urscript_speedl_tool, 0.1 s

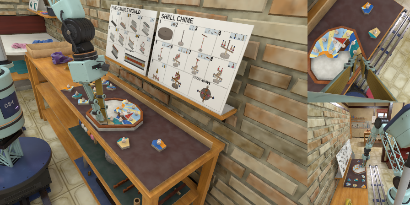R -195 453 695, 19 98 -8, -38 0 -92, 15. Base. Camera 522, 3 48 88, 100 -7 0

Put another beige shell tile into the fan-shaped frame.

speedl(in_tool([0.002, 0.006, 0.019, 0.00, 0.00, 0.00]), a=5)
rq_move(255)
set_base([0.000, 0.000, 0.00])
